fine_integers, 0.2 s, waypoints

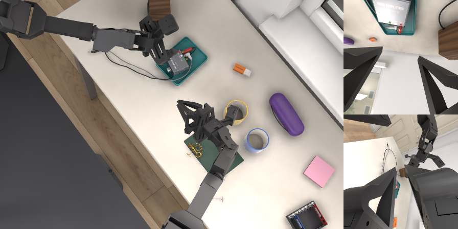R 453 -125 1048, -6 96 -28, 20 28 94, 16. L 574 68 979, 69 -16 -71, 25 97 2, 66. Camera 116 -376 2449, 20 17 -96, 79 -61 6
45298,-12546,104765,-1927,-23762,-17726,1639,57397,6772,97922,3060,23355,-968,6600

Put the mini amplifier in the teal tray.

done
